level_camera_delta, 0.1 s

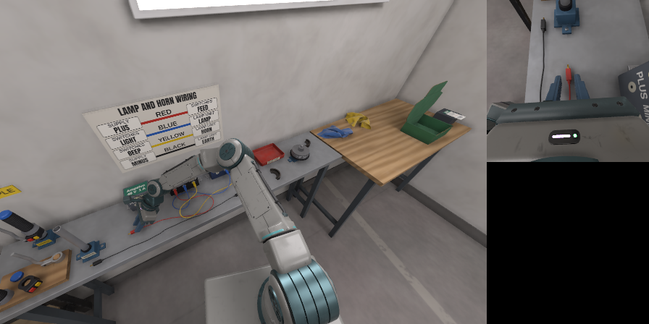R -452 747 368, -55 76 -35, -53 0 85, 25. Camera 780, 0 70 71, 100 0 0

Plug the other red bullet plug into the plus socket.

R490514495500500500500
